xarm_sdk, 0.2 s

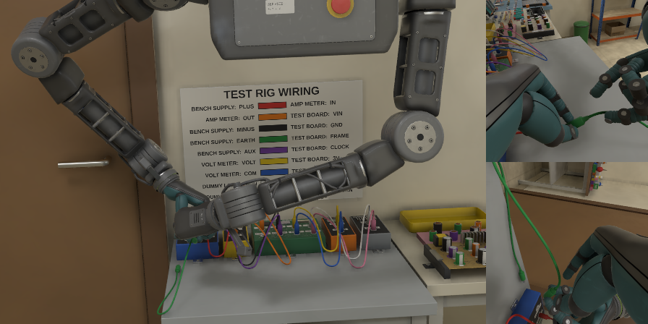R 107 224 120, 87 0 -50, 0 100 0, 14, tips 15 26 124, 15 67 125, 6 43 74, -10 41 66. L 162 227 99, -50 -1 -86, -1 100 0, 0, tips 15 -36 125, 16 -57 126, 7 -44 63, -10 -42 56. Base. Camera -1296 153 610, 97 -3 -23, -4 -100 -4
right.set_servo_cartesian([106.8, 223.9, 120.4, -179.6, 60.1, -179.8])
right.set_gripper_position(121)
right.move_thumb(14.9, 26.4, 124.3)
right.move_index(15.3, 67.0, 125.4)
right.move_middle(5.9, 43.2, 74.2)
right.move_ring(-9.9, 40.6, 65.7)
left.set_servo_cartesian([161.8, 226.8, 99.3, -179.7, -30.3, -179.7])
left.set_gripper_position(0)
left.move_thumb(14.6, -35.9, 124.8)
left.move_index(15.9, -56.7, 125.8)
left.move_middle(6.7, -44.3, 63.1)
left.move_ring(-10.0, -42.3, 55.8)
base.move(0.0, 0.0, 0.0)

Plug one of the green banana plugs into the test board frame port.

right.set_servo_cartesian([106.8, 223.8, 120.4, -179.6, 60.1, -179.8])
right.set_gripper_position(127)
right.move_thumb(14.9, 26.2, 124.3)
right.move_index(14.3, 67.9, 125.4)
right.move_middle(5.8, 43.2, 74.3)
right.move_ring(-9.9, 40.0, 65.0)
left.set_servo_cartesian([161.9, 226.8, 99.0, -179.7, -30.2, -179.7])
left.move_thumb(15.9, -48.2, 120.9)
left.move_index(17.8, -44.9, 121.5)
left.move_middle(6.6, -44.3, 62.9)
left.move_ring(-9.9, -42.4, 55.8)
base.move(0.0, 0.1, 0.0)
